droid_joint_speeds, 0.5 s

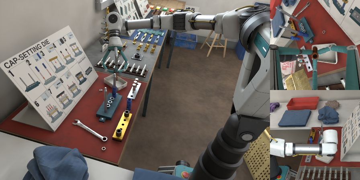R joints 71 49 -76 63 -63 89 -105, 566 -203 59, -26 59 -77, 31 -70 -64, 17, tips 0 -15 167, 13 8 167, -14 7 166. Torso joints 312. Base. Camera 313 575 597, 15 -79 -60, -96 -25 9

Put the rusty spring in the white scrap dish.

[-0.07, -0.04, -0.01, -0.08, -0.02, -0.05, -0.08, 0.99, 0.000, 0.000, 0.000, 0.000, 0.000, 0.000, 0.000, 0.000, 0.000, 0.000, 0.000, 0.000, 0.000]
